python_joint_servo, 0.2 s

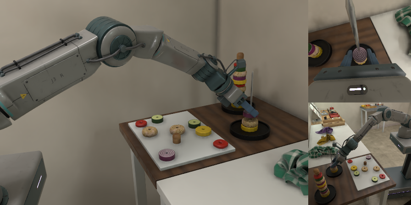R joints -25 66 11 54 -61 33 -109, 814 336 82, 71 -1 -71, 0 -100 1, 45. Torso joints 541. Camera 395 -552 494, 11 93 -36, 99 -14 -6
arm.servo_j([-0.432, 1.145, 0.193, 0.936, -1.066, 0.571, -1.907])
arm.gripper.move(0.045)
torso.move(0.541)

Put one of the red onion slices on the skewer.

arm.servo_j([-0.429, 1.167, 0.200, 0.940, -1.108, 0.559, -1.867])
arm.gripper.move(0.044)
